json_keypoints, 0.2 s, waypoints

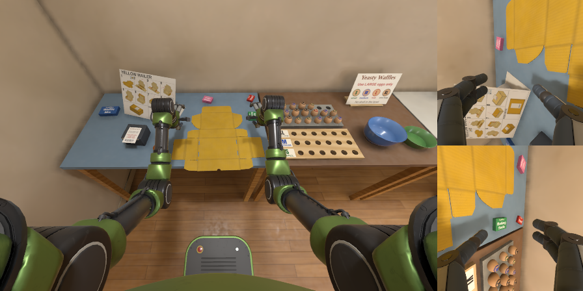R 767 -201 997, 79 16 -59, 58 12 81, 75, tips 0 -47 146, 12 46 147, -12 46 147. L 755 205 997, 80 -12 -59, -58 8 -81, 76, tips 0 47 146, 12 -46 147, -12 -46 147. Base. Camera 108 0 1640, 57 0 -82, 0 -100 0
{"right": {"points": [672.3, -220.4, 1068.1, 739.8, -206.5, 958.9, 794.8, -195.0, 1036.0], "thumb": [0.0, -47.0, 145.6], "index": [11.5, 45.5, 146.7], "middle": [-11.5, 45.5, 146.7]}, "left": {"points": [658.6, 219.6, 1067.3, 727.0, 209.5, 958.2, 782.5, 201.4, 1035.5], "thumb": [0.0, 47.0, 145.5], "index": [11.5, -45.6, 146.8], "middle": [-11.5, -45.6, 146.8]}, "base": [0.0, 0.0, 0.000]}

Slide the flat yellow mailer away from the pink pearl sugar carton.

{"right": {"points": [671.4, -220.4, 1040.7, 738.9, -206.5, 931.4, 793.9, -195.0, 1008.7], "thumb": [0.0, -46.9, 145.9], "index": [11.5, 45.7, 146.9], "middle": [-11.5, 45.7, 146.9]}, "left": {"points": [658.7, 219.6, 1040.3, 727.0, 209.6, 931.0, 782.8, 201.4, 1008.9], "thumb": [0.0, 47.2, 146.0], "index": [11.5, -45.5, 146.7], "middle": [-11.5, -45.5, 146.7]}, "base": [-0.2, -0.2, 0.000]}
